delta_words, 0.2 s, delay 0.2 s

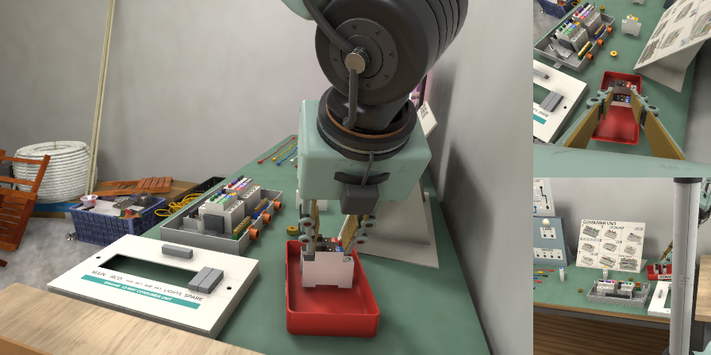R 99 251 467, 2 82 57, 100 0 -4, 44. Base. Camera 1202, 0 31 95, 100 0 0

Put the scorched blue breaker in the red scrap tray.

R left 1 down 8 tipaway 0 close 10 B500500500
